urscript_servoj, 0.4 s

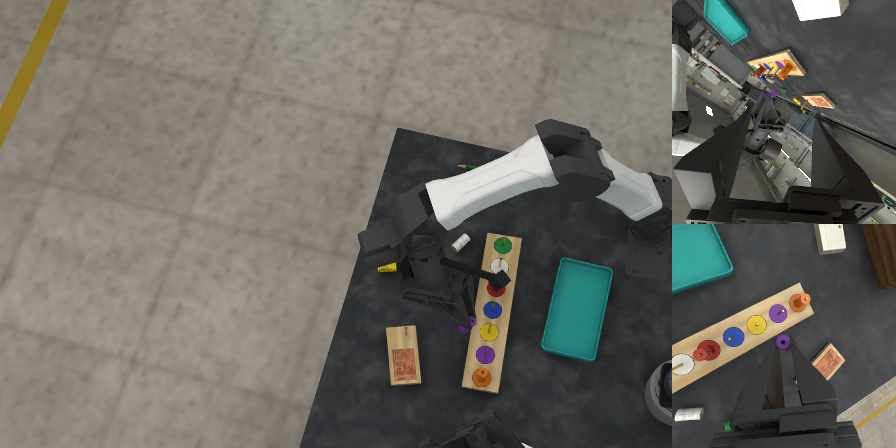R joints 24 35 75 76 59 38, 346 -49 91, -30 43 -85, 31 89 33, 15. L joints 7 -13 130 35 34 -26, 301 141 119, 16 -85 -50, 79 42 -45, 75. Camera 342 571 1801, 13 -40 -91, -98 -17 -7
servoj([0.4267, 0.6114, 1.3158, 1.3281, 1.0317, 0.6568]) # right
rq_move(206) # right
servoj([0.1173, -0.2187, 2.2690, 0.6132, 0.6004, -0.4574]) # left
rq_move(0) # left

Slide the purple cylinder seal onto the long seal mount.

servoj([0.4377, 0.6167, 1.3467, 1.3637, 0.9507, 0.8794]) # right
rq_move(240) # right
